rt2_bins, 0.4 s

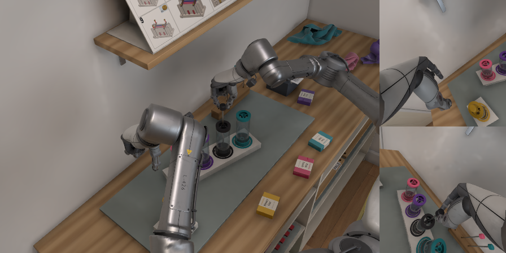R 653 -65 269, -1 1 -100, 94 35 0, 5, tips 16 37 134, 17 67 135, 7 49 68, -11 46 60. L 638 304 345, 0 0 -100, -100 8 0, 41, tips 12 -12 134, 16 -90 136, 7 -47 80, -11 -43 71. Base. Camera 92 701 1084, 50 -52 -69, -76 -64 -6

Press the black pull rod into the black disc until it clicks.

0 128 128 104 128 128 128 255 128 128 128 128 128 128 128 128 128 128 128 128 128 128 128 128 128 128 155 128 128 128 128 128 128 128 128 128 128 128 128 128 128 128
